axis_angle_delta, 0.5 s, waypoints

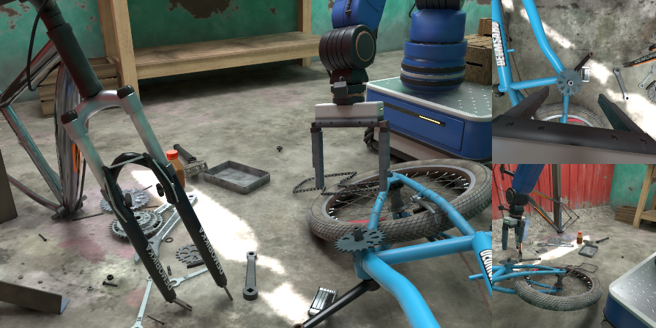R 980 429 267, 9 23 -97, 59 -80 -14, 124. Camera 1532 1148 691, -37 -84 -39, -91 42 -4

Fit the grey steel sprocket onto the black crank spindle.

position: -0.1 -0.2 0.3; rotation: -0.29 -0.95 -0.08 1.2
